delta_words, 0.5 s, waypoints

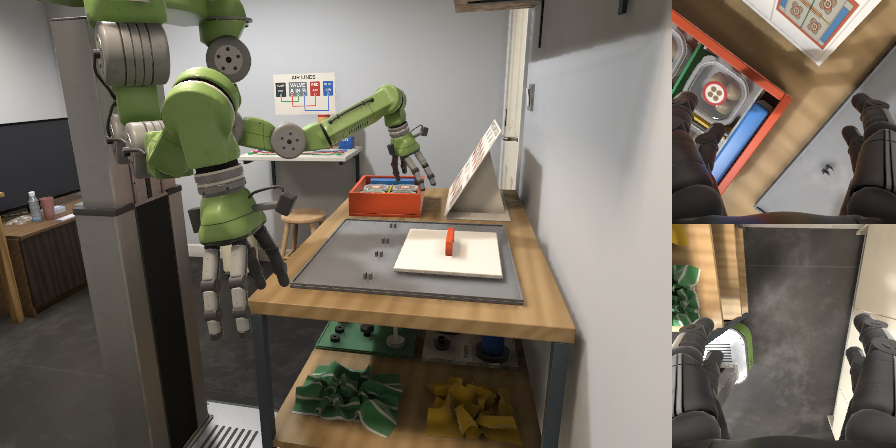R -118 273 587, 17 98 -4, -21 0 -98, 126, tips 18 -74 147, 18 74 147, -18 74 147, -18 -74 147. L 227 290 1452, 31 94 16, 39 3 -92, 126, tips 19 72 147, 18 -85 140, -18 -70 146, -18 71 146. Base. Camera 412, -1 28 96, 100 3 0

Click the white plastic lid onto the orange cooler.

R right 0 tipaway 0 L right 17 up 3 near 149 tipaway 1 cw 17 tipright 4t500499500i500515506m500500500r500499500 B500500500
